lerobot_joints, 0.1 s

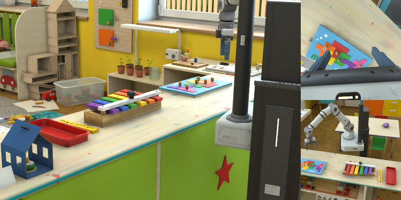R joints -41 31 89 0 60 -75, 497 377 174, 0 1 -100, -90 -44 0, 106. Torso joints 412. Base. Camera -1676 -240 562, 88 40 -26, 42 -91 2
{"j1.pos": -40.7, "j2.pos": 30.6, "j3.pos": 89.0, "j4.pos": 0.3, "j5.pos": 60.2, "j6.pos": -75.3, "grip.pos": 96, "t1.pos": 412.4, "forward.pos": 0.0, "left.pos": 0.0, "turn_left.pos": 0.0}

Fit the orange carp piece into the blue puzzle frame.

{"j1.pos": -40.6, "j2.pos": 23.0, "j3.pos": 98.7, "j4.pos": 0.3, "j5.pos": 58.5, "j6.pos": -75.4, "grip.pos": 100, "t1.pos": 412.3, "forward.pos": 0.0, "left.pos": 0.0, "turn_left.pos": 0.0}
